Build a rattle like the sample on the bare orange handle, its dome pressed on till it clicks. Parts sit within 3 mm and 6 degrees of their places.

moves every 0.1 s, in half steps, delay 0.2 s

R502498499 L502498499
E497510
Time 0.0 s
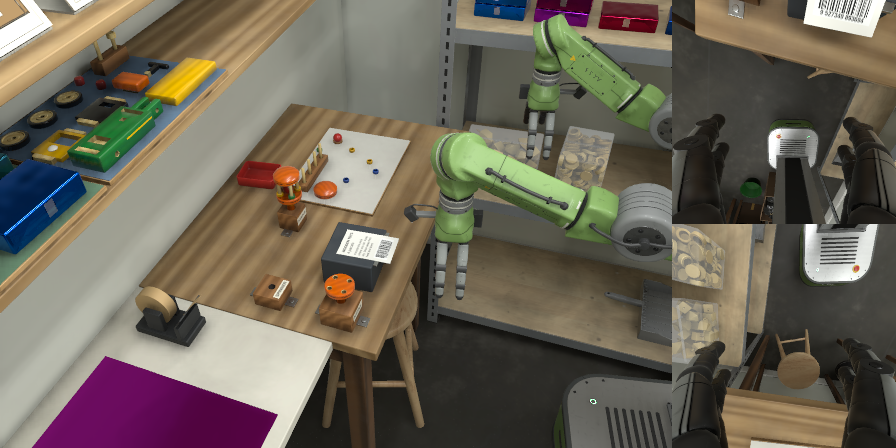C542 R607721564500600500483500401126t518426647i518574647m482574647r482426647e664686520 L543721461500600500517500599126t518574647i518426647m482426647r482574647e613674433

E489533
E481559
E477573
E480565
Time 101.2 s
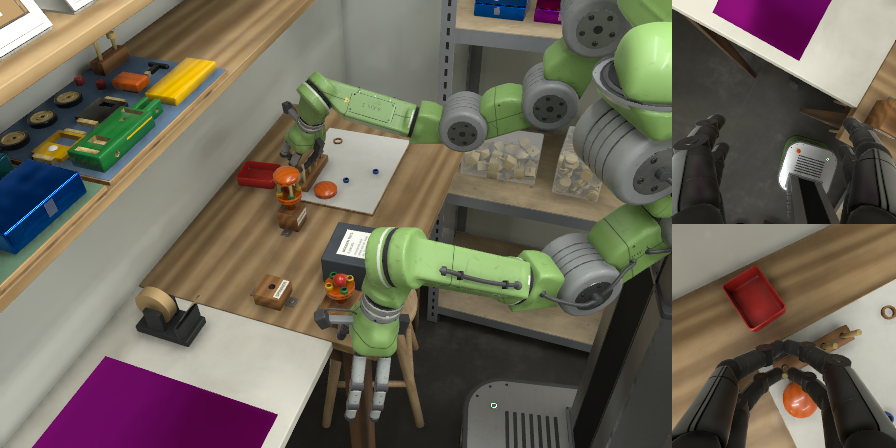C542 R463726558471591532574500567000t518494646i518506646m482510647r482491647e556680522 L497710393474597498491500600126t518574647i518426647m482426647r482574647e582679411

R513468490
R518466481
R522472477t500502499i500497499
R521484479
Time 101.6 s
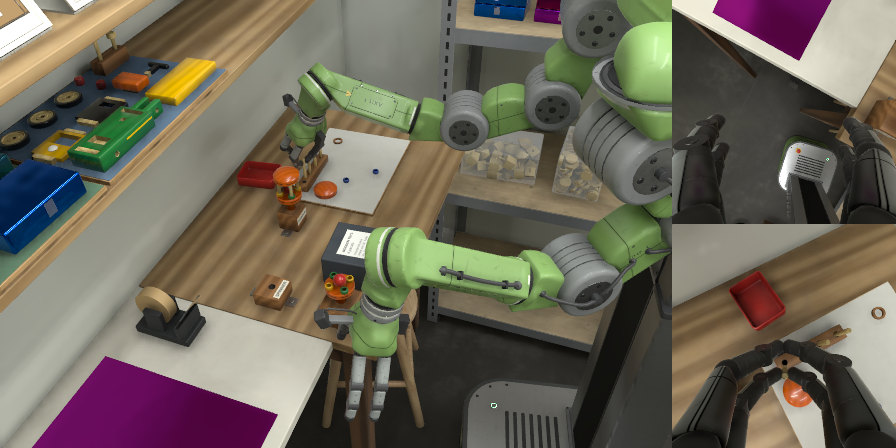C542 R465719556471590532574500567000t518493646i518507646m482511647r482491647e557680521 L497710393475597498491500600126t518574647i518426647m482426647r482574647e582679411

R511492490
hold
hold
hold
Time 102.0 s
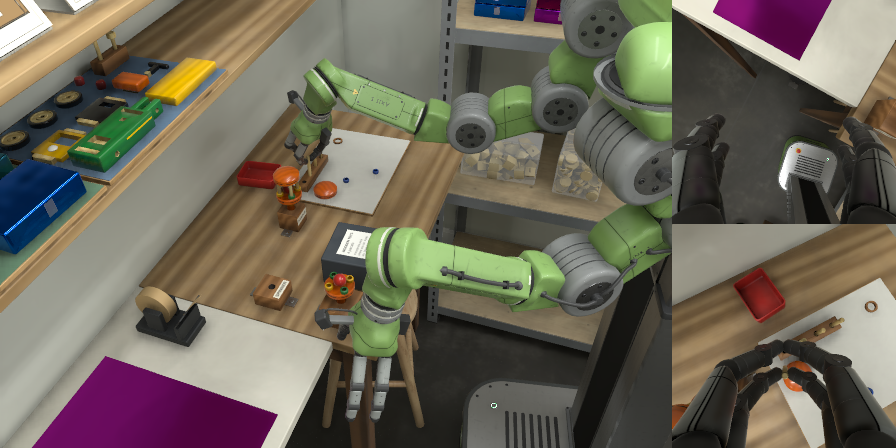C542 R467717553471590532574500567000t518493646i518506646m482511647r482491647e559680520 L497710393474597498491500600126t518574647i518426647m482426647r482574647e582679411

hold
hold
R519496489500494500500
R534494478500486500500
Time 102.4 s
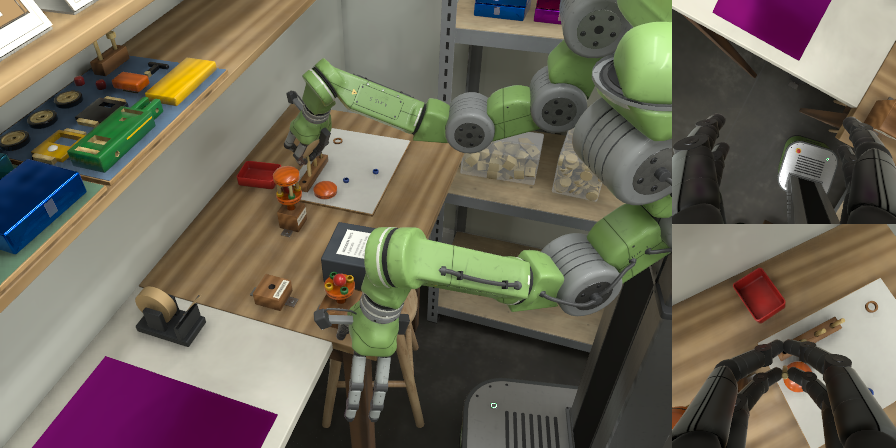C542 R467717553472591532574500567000t518493646i518506646m482511647r482491647e559680520 L497710393475597498491500600126t518574647i518426647m482426647r482574647e582679411

R550490466500480500500
R563488455500476500500
R567486440500470500500
R561484428500466500500
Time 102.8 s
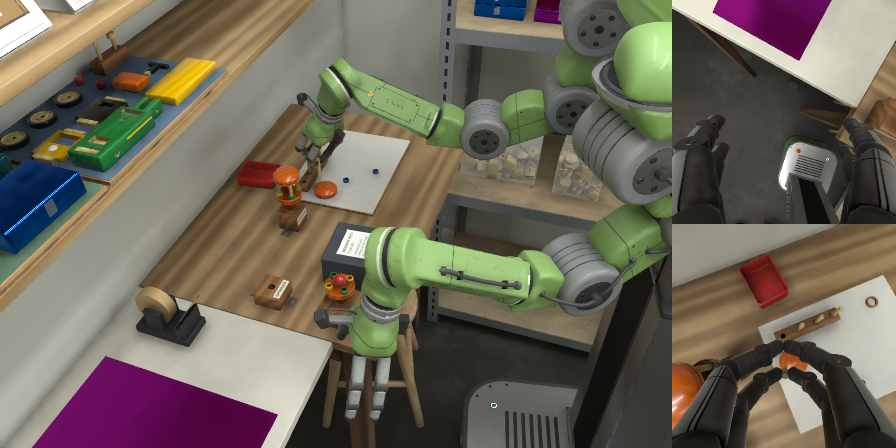C542 R477715546467590527564500577000t518493646i518506646m482511647r482491647e570685517 L497710393475597498491500600126t518574647i518426647m482426647r482574647e582679411

R546484415500464500500
R530484407499464498500
R516484402499466498500
R507482400499466498500
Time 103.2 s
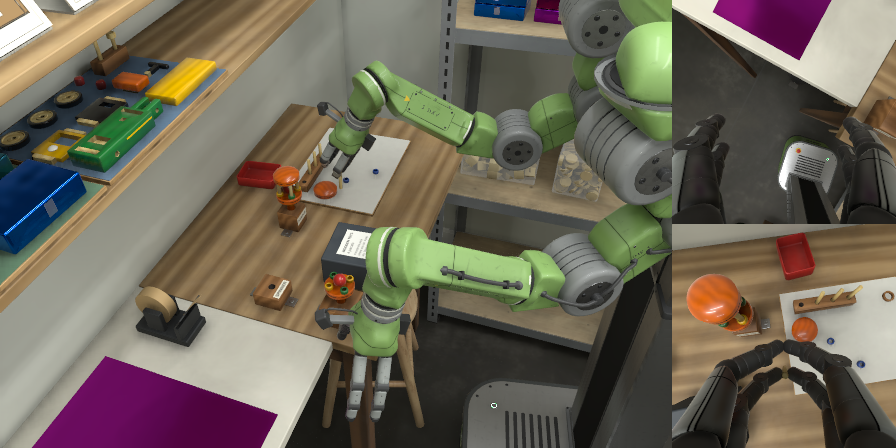C542 R487712528461590518542500591000t518493646i518506646m482511647r482491647e582687512 L497710393474597498491500600126t518574647i518426647m482426647r482574647e582679411

R506482398497466499500
R507482400497468499500
R508482402498468501500
R507482400498466501500
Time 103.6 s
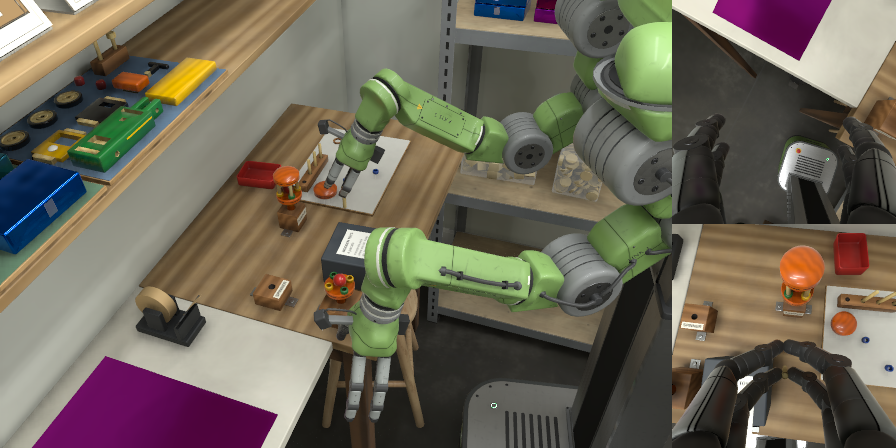C542 R488708503458590507515500599000t518493646i518506646m482511647r482491647e583686508 L497710393475597498491500600126t518574647i518426647m482426647r482574647e582679411

R507482400498466501500
R507482400498466501500
R507482400497466499500
R506482403497466499500
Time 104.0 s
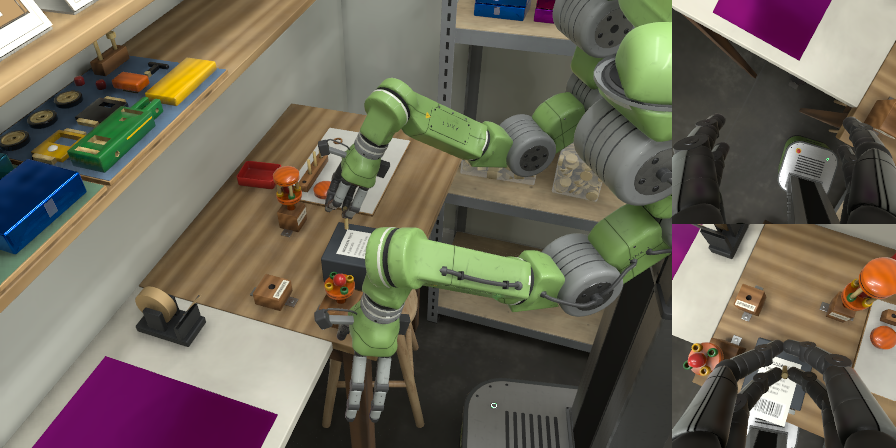C542 R490704480457590495489500599000t518493646i518506646m482511647r482491647e582685503 L497710393474597498491500600126t518574647i518426647m482426647r482574647e582679411

R506482407498468501500
R507484415498472501500
R506488427498476501500
R504494443498480501500
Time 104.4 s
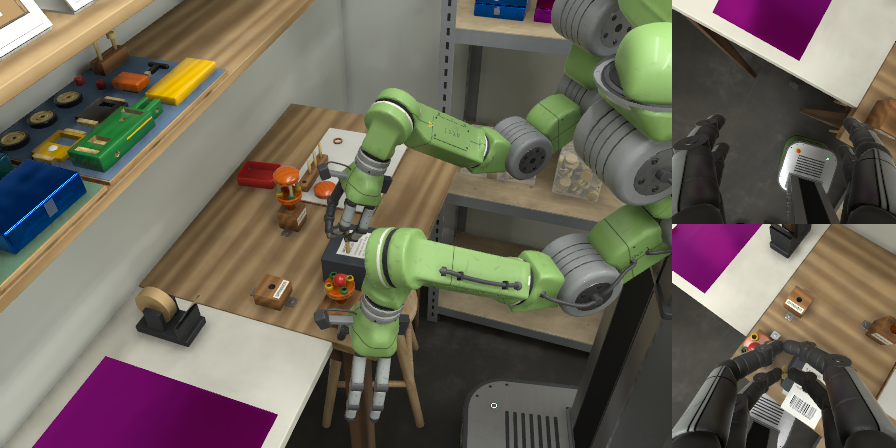C542 R490701460460590485467501595000t518493646i518506646m482511647r482491647e578682498 L497710393475597498491500600126t518574647i518426647m482426647r482574647e582679411

R503506468500488500500
R503518488
R504516498498498501500
hold
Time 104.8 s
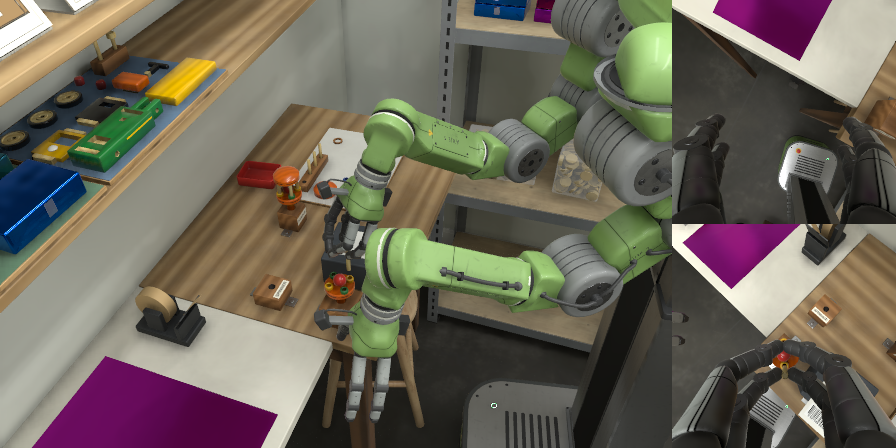C542 R491703453461590483460500592000t518493646i518506646m482511647r482491647e576681495 L497710393475597498491500600126t518574647i518426647m482426647r482574647e582679411

hold
hold
hold
hold
hold
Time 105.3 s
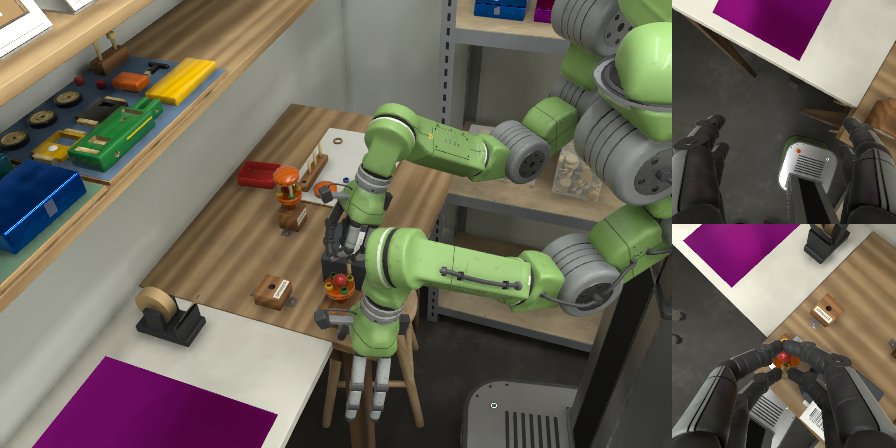C542 R490703453461590482460501592000t518493646i518506646m482511647r482491647e577682495 L497710393475597498491500600126t518574647i518426647m482426647r482574647e582679411

R502500504
hold
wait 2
R503508501
R503516501
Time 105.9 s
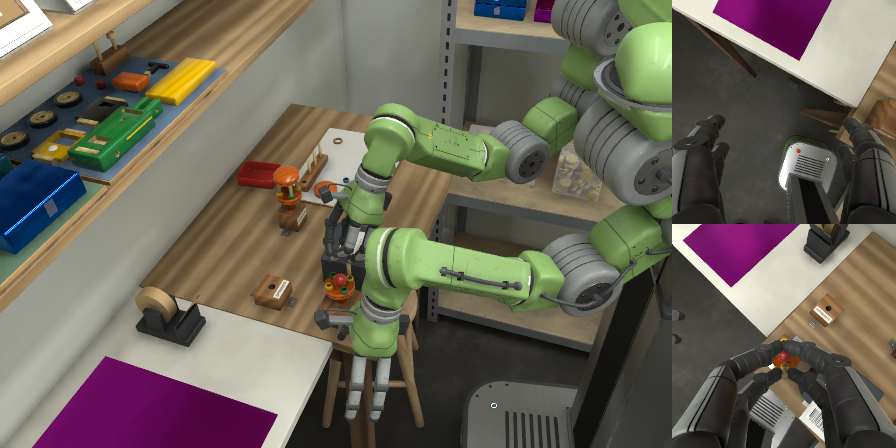C542 R490704453461590482460501592000t518493646i518506646m482511647r482491647e577682495 L497710393474597498491500600126t518574647i518426647m482426647r482574647e582679411

R501516502
R501510502500502500500
R503510501
R503510501
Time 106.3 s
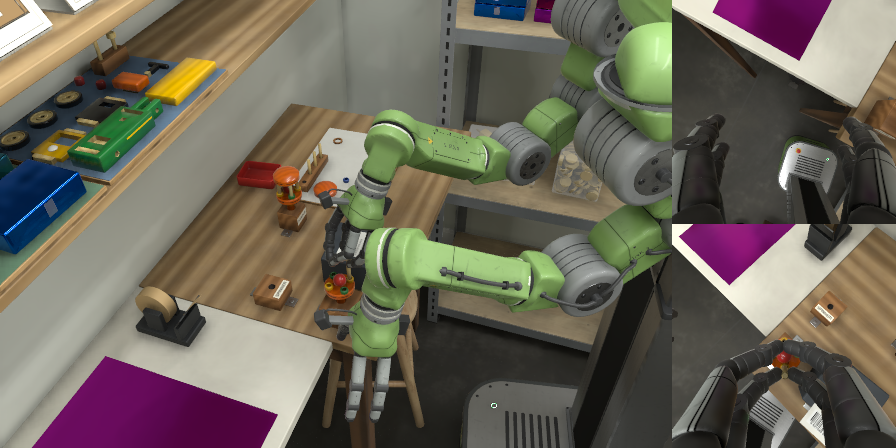C542 R490707453461590482461501592000t518493646i518506646m482511647r482491647e577683496 L497710393475597498491500600126t518574647i518426647m482426647r482574647e582679411

R503510501
R503510501
R503510501
R503508501
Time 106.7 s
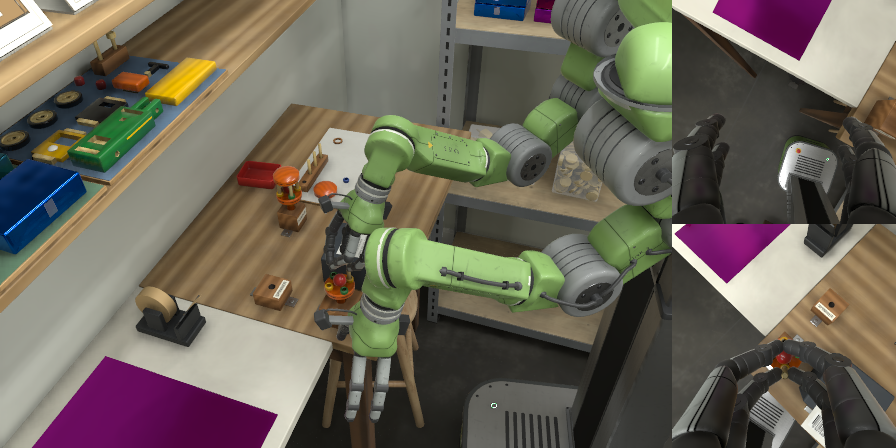C542 R490710453461590482461501592000t518493646i518506646m482511647r482491647e578684496 L497710393474597498491500600126t518574647i518426647m482426647r482574647e582679411

R503506503
Re495510498
hold
hold
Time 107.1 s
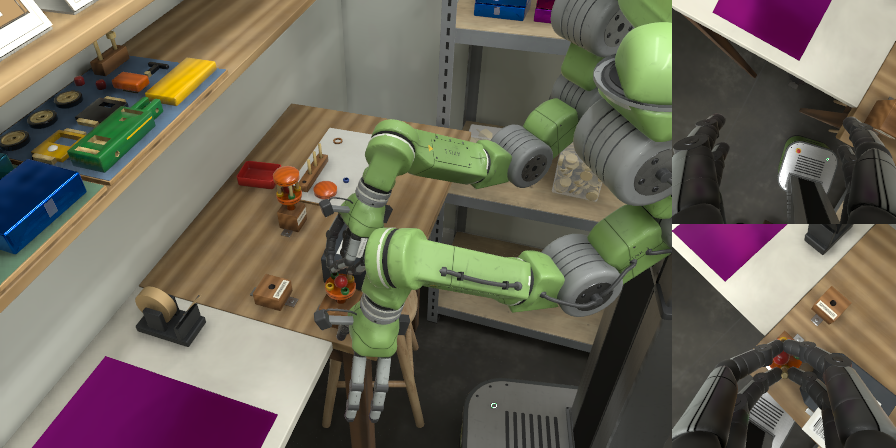C542 R490711453461590482460501592000t518493646i518506646m482511647r482491647e578686496 L497710393474597498491500600126t518574647i518426647m482426647r482574647e582679411

hold
hold
hold
hold
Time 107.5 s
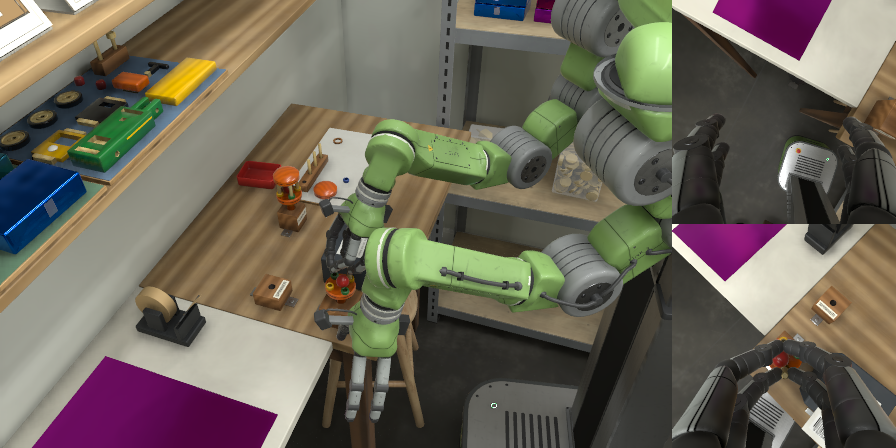C542 R490711453461590482460501592000t518493646i518506646m482511647r482491647e578686496 L497710393475597498491500600126t518574647i518426647m482426647r482574647e582679411

hold
hold
hold
hold
hold
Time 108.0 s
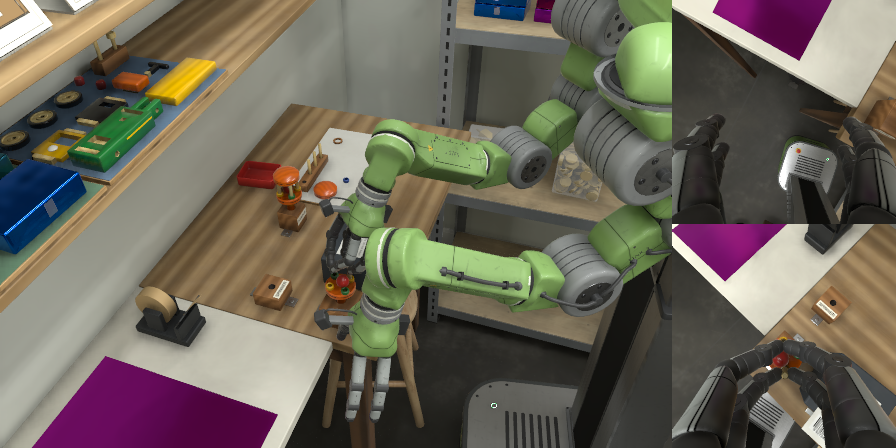C542 R490711453461590482461501592000t518493646i518506646m482511647r482491647e578686496 L497710393474597498491500600126t518574647i518426647m482426647r482574647e582679411

hold
hold
hold
hold
Rt500499500i500500499m500496498r500504498
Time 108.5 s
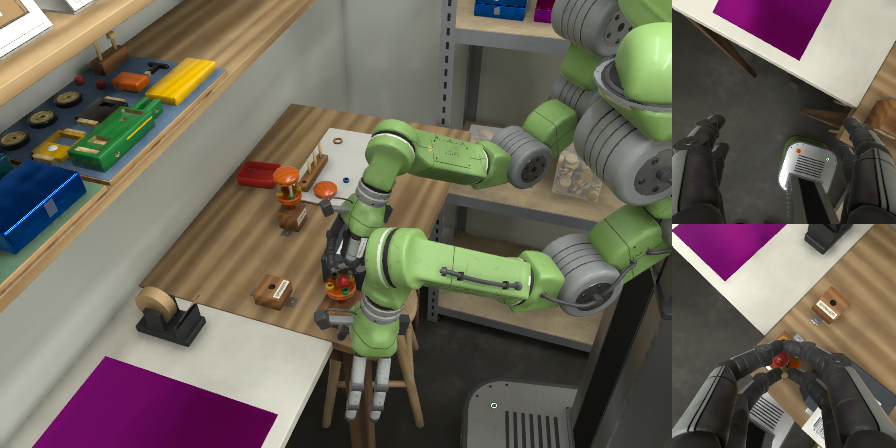C542 R490711453461590482461501592000t518493646i518506646m482511647r482491647e578686496 L497710393474597498491500600126t518574647i518426647m482426647r482574647e582679411

Rt500494500i500506500m500502499r500497499
Rt500490501i500510501m500506500r500493500
Rt500491501i500510501m500507500r500492500
Ri500507501
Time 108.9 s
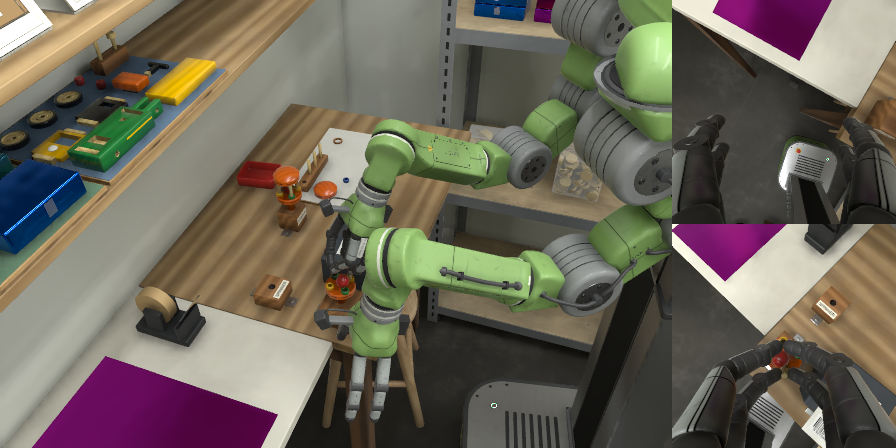C542 R490711453461590482461501592010t518486646i518512646m482514646r482487647e578686496 L497710393475597498491500600126t518574647i518426647m482426647r482574647e582679411

Rm500503500
Rr500499500
R501496502
R501482502
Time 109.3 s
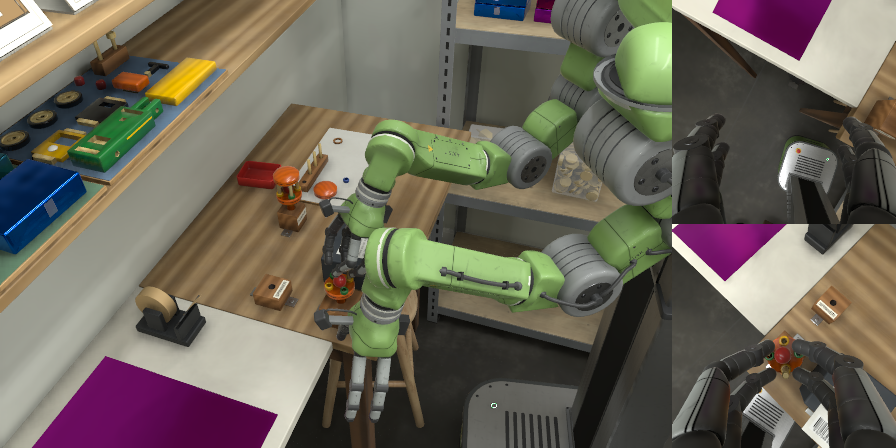C542 R490711453461590482461501592018t518483647i518517646m482518647r482482647e578686496 L497710393474597498491500600126t518574647i518426647m482426647r482574647e582679411

R502466504
R501464526500506500500
R497472554500516500500
R494488578500524500500
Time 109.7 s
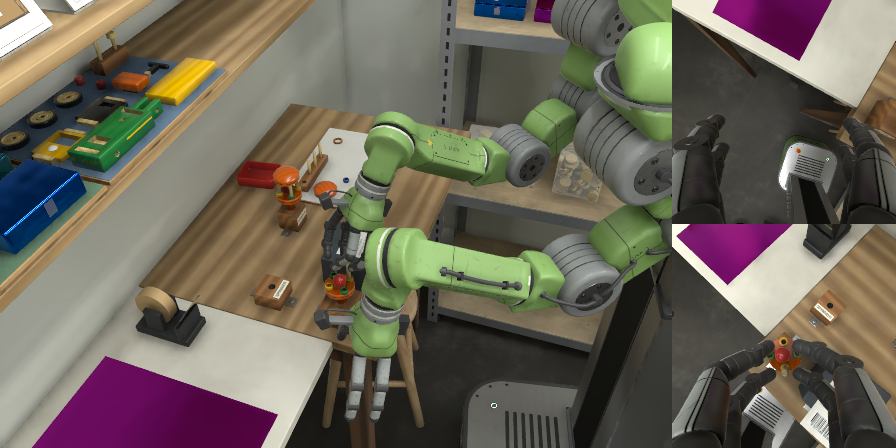C542 R490705457460590484464501593019t518483647i518517646m482518647r482482647e577684496 L497710393475597498491500600126t518574647i518426647m482426647r482574647e582679411

R493504596500528500500
R492512603502530499500
R490514602502530499500
R490514602502530499500
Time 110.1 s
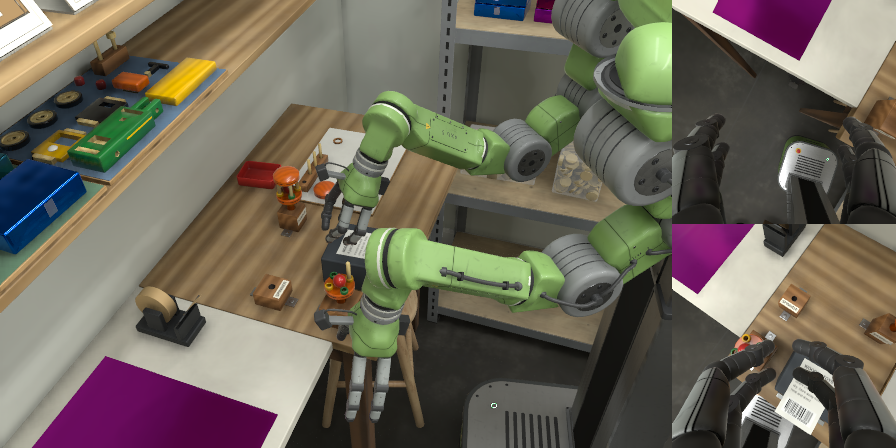C542 R488706475458590491481501598019t518483647i518517646m482518647r482482647e579685502 L497710393474597498491500600126t518574647i518426647m482426647r482574647e582679411

R492514601502530499500
R492512601502532499500
R492512601502532499500
R492512601501530502500
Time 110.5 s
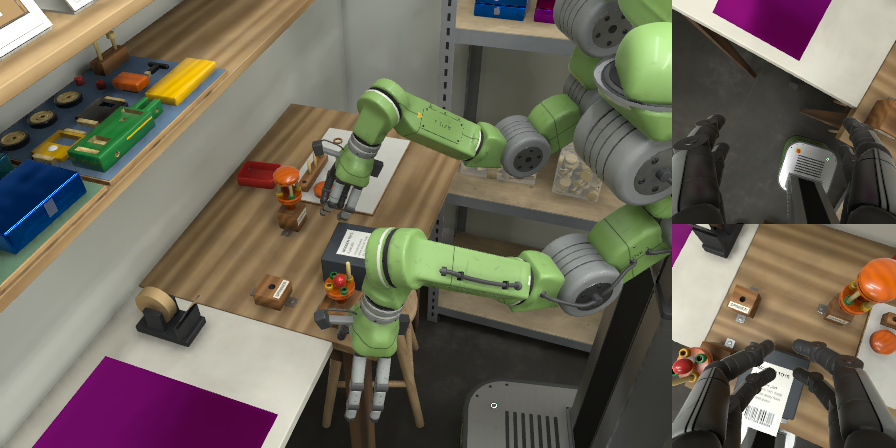C542 R486709498458591501505501600019t518483647i518517646m482518647r482482647e581686507 L497710393474597498491500600126t518574647i518426647m482426647r482574647e582679411

R491512599501530502500
R489512600502530499500
R489512600502530499500
R484516598502532499500
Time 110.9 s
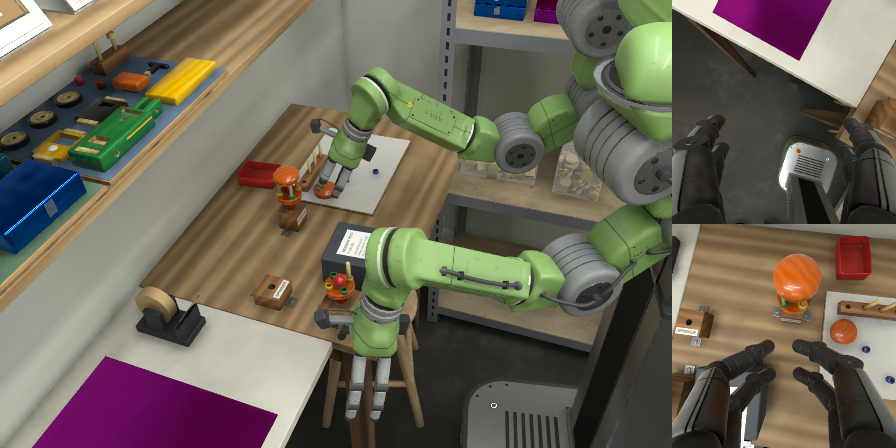C542 R483712520459591511527501596019t518483647i518517646m482518647r482482647e579687511 L497710393474597498491500600126t518574647i518426647m482426647r482574647e582679411

R476516597503532501500
R471518595503530501500
R466518593501530502500
R462518586501530502500
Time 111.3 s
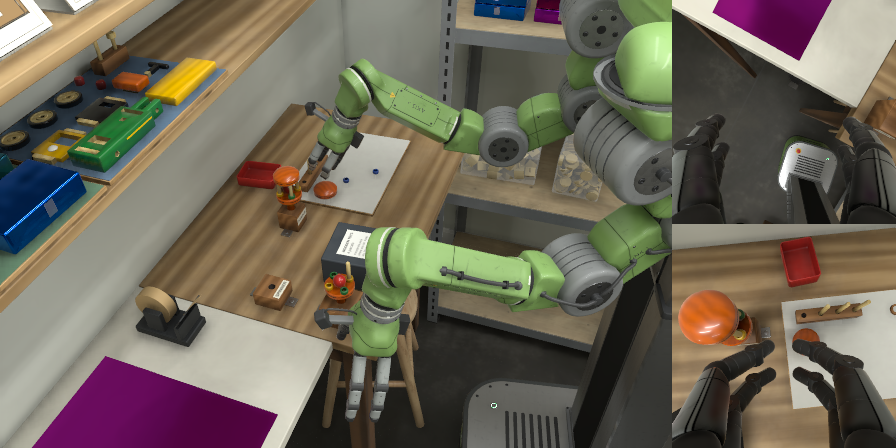C542 R478716542464591520549500587019t518483647i518517646m482518647r482482647e572686517 L497710393474597498491500600126t518574647i518426647m482426647r482574647e582679411

R461518578503528501500
R464516565503524501500
R472512553501518502500
R479508541501514502500
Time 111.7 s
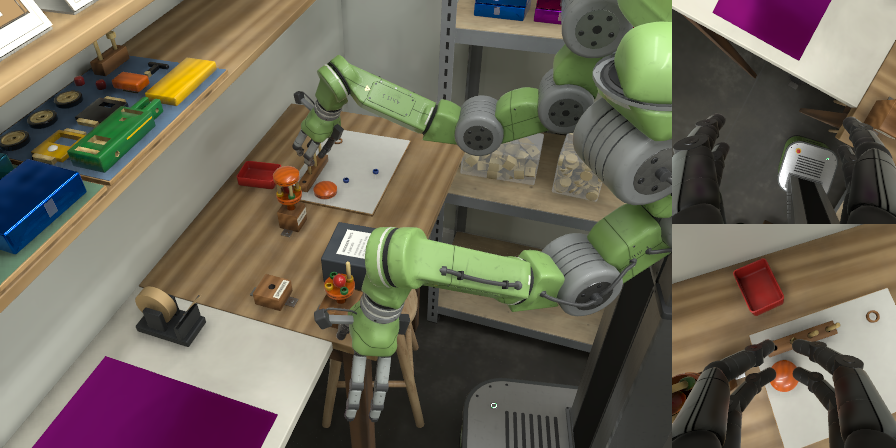C542 R469721561469591528567500574019t518483647i518517646m482518647r482482647e562682523 L497710393474597498491500600126t518574647i518426647m482426647r482574647e582679411

R487506528501510502500
R493502514500506500500
hold
hold
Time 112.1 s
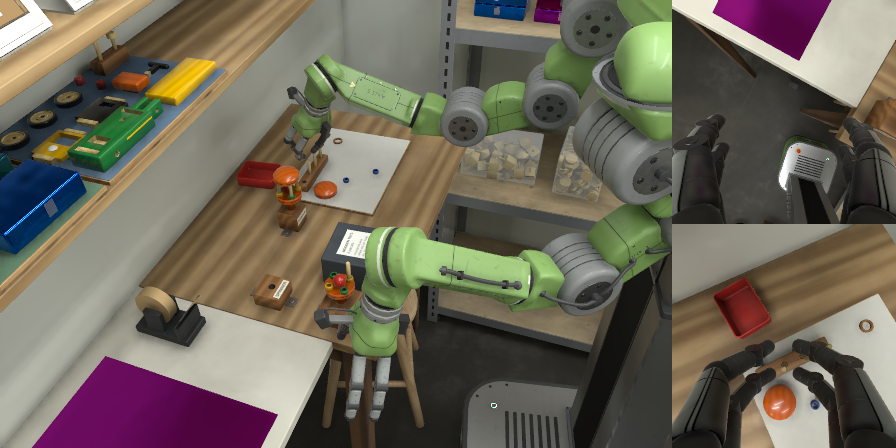C542 R466722567471591530572500569019t518483647i518517646m482518647r482482647e557680526 L497710393474597498491500600126t518574647i518426647m482426647r482574647e582679411

hold
hold
hold
hold
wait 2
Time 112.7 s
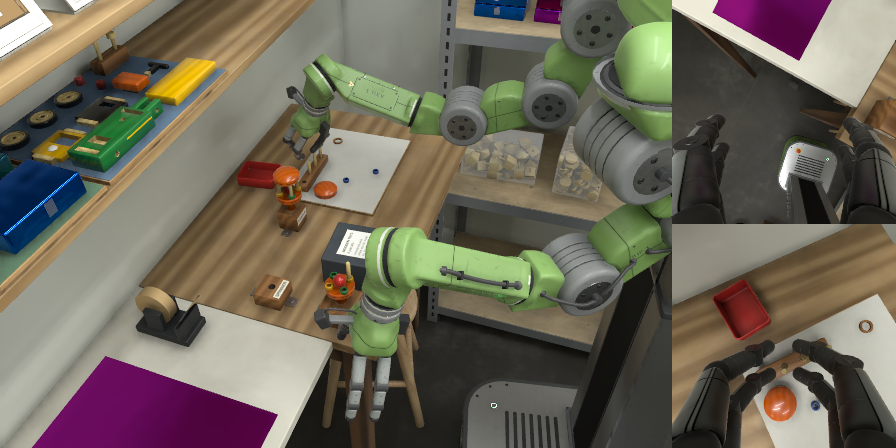C542 R466722567471591530572500569019t518483647i518517646m482518647r482482647e557680526 L497710393474597498491500600126t518574647i518426647m482426647r482574647e582679411

hold
R503516497501500502500
R503532497
R502534499
R503524501501500502500
R504514500
